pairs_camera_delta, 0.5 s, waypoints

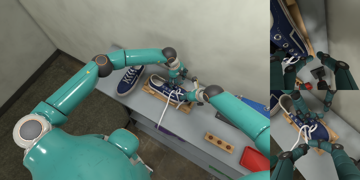R 264 30 821, -10 6 99, 96 -24 12, 14, tips 0 -17 146, 12 -8 134, -12 37 146. L 262 -58 902, 48 42 77, 70 -72 -4, 37, tips 0 13 146, 12 -71 147, -12 -11 147. Base. Camera 1693, -10 -42 -90

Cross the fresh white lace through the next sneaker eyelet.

R: position x=+0 y=+2 z=+4 rotation rx=+0.0 ry=+0.1 rz=+0.2 grip=-1 thumb thumb_x=+0 thumb_y=+1 thumb_z=+0 index index_x=+0 index_y=-1 index_z=+0 middle middle_x=+0 middle_y=+1 middle_z=+0 | L: position x=-6 y=-6 z=+1 rotation rx=+0.6 ry=+0.1 rz=-0.4 grip=+1 thumb thumb_x=+0 thumb_y=+0 thumb_z=+0 index index_x=+0 index_y=-3 index_z=+0 middle middle_x=+0 middle_y=-1 middle_z=+0 | base forward=+0 left=+0 turn_left=+0.0
